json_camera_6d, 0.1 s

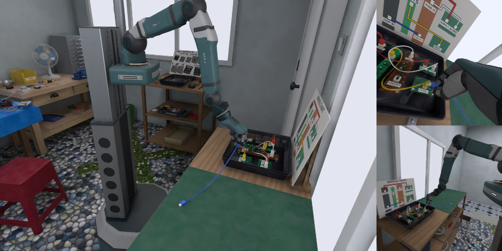R 224 84 966, 12 86 50, 75 25 -62, 1, tips 15 36 124, 16 59 125, 7 45 63. Base. Camera 1358, 2 -91 -42
{"arm": {"position": [0.224, 0.084, 0.966], "rotation": [0.655, -0.447, 0.609, 0.746, 0.253, -0.617], "gripper": 0.001, "thumb": [0.015, 0.036, 0.124], "index": [0.016, 0.059, 0.125], "middle": [0.007, 0.045, 0.063]}, "base": [0.000, 0.000, 0.000]}

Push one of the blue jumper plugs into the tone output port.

{"arm": {"position": [0.262, 0.089, 1.011], "rotation": [0.526, -0.437, 0.729, 0.847, 0.189, -0.497], "gripper": 0.000, "thumb": [0.016, 0.050, 0.119], "index": [0.018, 0.045, 0.120], "middle": [0.007, 0.045, 0.063]}, "base": [0.000, 0.000, 0.000]}
